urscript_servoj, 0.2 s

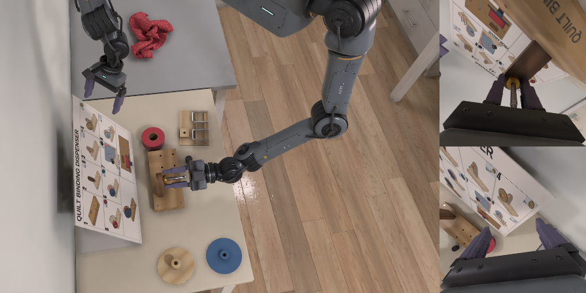R joints 79 57 -114 120 -48 -43 -51, 428 -260 232, 42 -2 -91, 19 -98 11, 94. L joints 3 19 -53 65 18 34 54, 451 34 111, 77 -64 0, 55 66 -51, 36. Torso joints 711. Base. Camera 836 432 1299, -43 -25 -87, -63 77 9
servoj([1.3774, 0.9942, -1.9903, 2.1030, -0.8391, -0.7473, -0.8858]) # right
rq_move(0) # right
servoj([0.0472, 0.3264, -0.9304, 1.1329, 0.3103, 0.5949, 0.9472]) # left
rq_move(158) # left
set_torso([0.711])
set_base([0.000, 0.000, 0.0000])

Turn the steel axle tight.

servoj([-0.0041, 0.2960, -0.7928, 1.1528, 0.1517, 0.6021, 1.2927]) # left
set_base([0.000, 0.000, 0.0001])
